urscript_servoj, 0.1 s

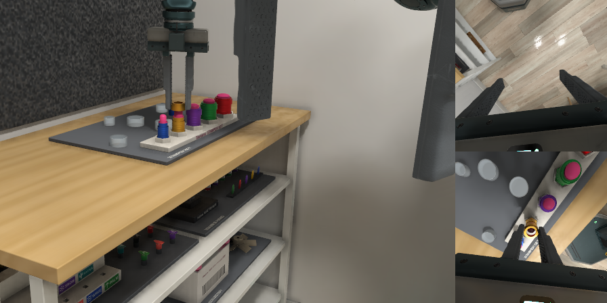R joints 120 18 116 113 73 49 12, 335 -643 93, 0 0 -100, -77 64 0, 32. L joints 102 20 -89 69 -81 98 -129, 716 115 266, 0 0 -100, 0 100 0, 128. Torso joints 648. Base. Camera 951 310 341, -60 -74 -30, -79 62 3
servoj([2.0914, 0.3123, 2.0221, 1.9803, 1.2666, 0.8519, 0.2073]) # right
rq_move(192) # right
servoj([1.7863, 0.3406, -1.5597, 1.2093, -1.4108, 1.7181, -2.2588]) # left
rq_move(0) # left
set_torso([0.648])
set_base([0.000, 0.000, 0.0000])

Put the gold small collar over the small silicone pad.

servoj([2.0816, 0.3215, 2.0354, 1.9767, 1.2799, 0.8423, 0.1991]) # right
rq_move(255) # right
set_base([0.000, 0.000, 0.0004])
